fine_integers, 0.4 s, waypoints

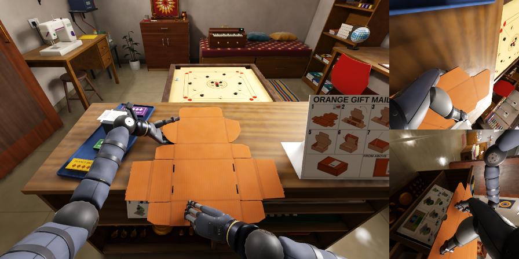R 385 -41 -5, 71 -4 -71, 6 100 0, 96, tips 15 -12 123, 21 106 124, 4 106 125, -13 107 122, -28 104 102. L 729 78 75, 34 -94 0, -29 -10 95, 89, tips 16 5 124, 21 -99 125, 4 -99 125, -12 -99 121, -28 -100 105. Base. Head 0 40. Camera 135 0 556, 77 0 -64, 0 -100 0
38485,-4145,-505,772,23546,-295,9600,1522,-1195,12309,2103,10620,12399,396,10635,12531,-1254,10671,12162,-2815,10438,10222,72949,7775,7520,15917,310,5214,8858,1553,485,12416,2074,-9860,12523,409,-9888,12516,-1222,-9924,12147,-2797,-9955,10492,0,0,0,10,6982

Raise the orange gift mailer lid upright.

38611,-4112,2012,764,23546,-319,9600,1499,-1250,12247,2203,10520,12399,393,10631,12533,-1256,10666,12164,-2816,10434,10224,73365,6170,7502,15921,315,5222,8897,1547,490,12412,2077,-9863,12521,407,-9948,12518,-1226,-9905,12150,-2798,-9971,10513,2,0,-2,3,6982
